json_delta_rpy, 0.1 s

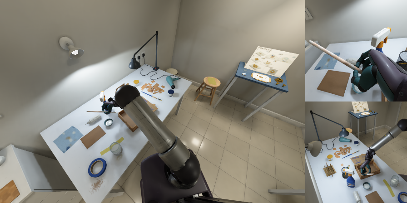R 555 424 167, -40 62 -67, 84 55 0, 0, tips 18 36 106, 19 57 107, 6 45 63, -10 43 55, -22 42 51. Base. Camera 19 139 849, 64 -14 -76, -21 -98 0

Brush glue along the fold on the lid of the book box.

{"arm": {"position": {"x": 13.0, "y": -19.8, "z": -2.4}, "rotation": {"roll": -1.1, "pitch": -0.7, "yaw": 0.0}, "grip": 0.01}}
